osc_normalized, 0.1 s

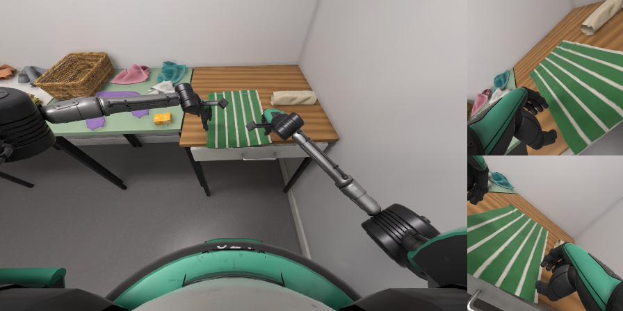R 570 -133 876, 26 1 -96, 96 3 26, 28, tips 15 25 124, 21 69 126, 4 68 125, -13 69 122, -27 71 110. L 598 111 880, 0 0 -100, -100 7 0, 46, tips 15 -16 124, 21 -78 126, 4 -77 125, -12 -77 122, -28 -79 109. Base. Head 0 52. Camera 104 0 1349, 57 0 -82, 0 -100 0

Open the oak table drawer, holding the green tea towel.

[-0.025, 0.000, -0.012, 0.000, -0.012, 0.000, 0.42, 0.000, 0.000, 0.000, 0.000, 0.000, 0.000, 0.000, 0.000, 0.000, 0.000, 0.000, 0.000, 0.000, 0.000, 0.000, 0.017, -0.006, -0.012, 0.000, 0.000, 0.000, 0.04, 0.000, 0.000, 0.000, 0.000, 0.000, 0.000, 0.000, 0.000, 0.000, 0.000, 0.000, 0.000, 0.000, 0.000, 0.000, 0.000, 0.000, 0.000, 0.000, 0.000]
